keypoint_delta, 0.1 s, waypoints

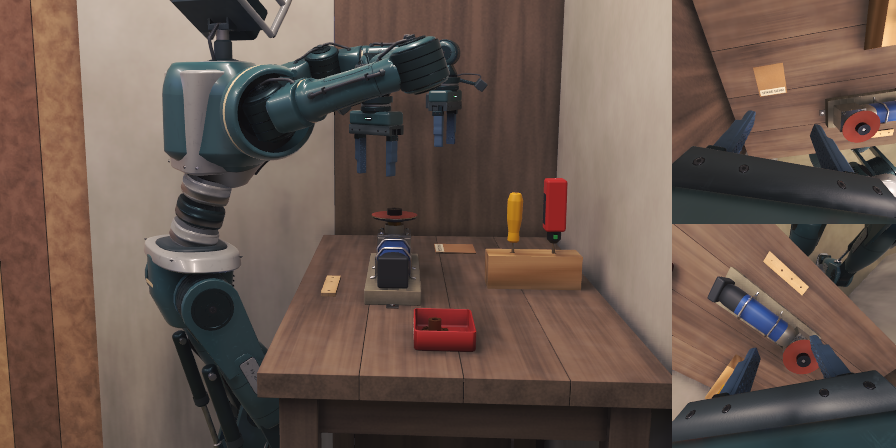R 83 205 1725, 0 100 1, -73 0 69, 70. L 264 169 2002, 1 100 -1, -45 0 -89, 78. Base. Camera 448, 0 18 98, 100 0 0

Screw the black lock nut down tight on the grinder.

done
